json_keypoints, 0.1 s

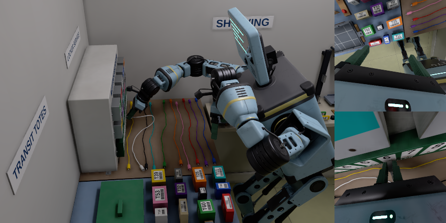R 716 -271 92, 58 0 -82, -1 -100 -1, 14. L 354 214 335, 0 -1 -100, -48 -88 0, 110. Base. Camera 626 1227 1056, -6 -84 -53, -100 8 -1
{"right": {"points": [646.4, -271.1, 189.4, 716.1, -254.0, 91.8, 715.8, -287.7, 91.5]}, "left": {"points": [354.4, 214.8, 454.8, 323.4, 157.1, 335.0, 385.5, 271.3, 334.5]}, "base": [0.0, 0.0, 0.000]}

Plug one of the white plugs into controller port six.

{"right": {"points": [653.8, -271.0, 188.4, 726.0, -261.6, 92.5, 725.6, -281.6, 92.4]}, "left": {"points": [356.3, 214.7, 454.2, 325.3, 157.0, 334.5, 387.2, 271.3, 333.9]}, "base": [0.2, 0.0, 0.000]}
